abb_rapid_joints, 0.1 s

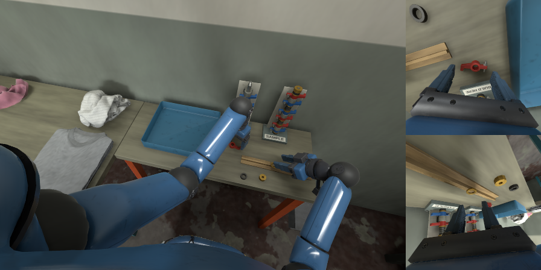R joints 19 1 111 42 -93 -61, 511 -203 73, 43 56 -71, -79 61 0, 39. L joints -24 32 75 0 -103 -5, 584 -11 49, 6 -3 -100, 49 87 0, 81. Torso joints 601. Base. Camera 101 17 756, 56 13 -82, 23 -97 0
T_ROB_R: MoveAbsJ [18.6,1.5,111.0,42.1,-93.5,-61.0], vmax, fine, tool0;
T_ROB_R: g_MoveTo 38.7;
T_ROB_L: MoveAbsJ [-24.2,31.8,74.7,0.2,-102.8,-4.8], vmax, fine, tool0;
T_ROB_L: g_MoveTo 81.5;
Set_torso [601.5];
Set_base [0.0,0.0,0.0];

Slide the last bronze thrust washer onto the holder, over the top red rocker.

T_ROB_R: MoveAbsJ [18.6,1.4,111.1,42.1,-93.5,-60.9], vmax, fine, tool0;
T_ROB_L: MoveAbsJ [-23.5,23.1,88.6,1.6,-95.7,-5.1], vmax, fine, tool0;
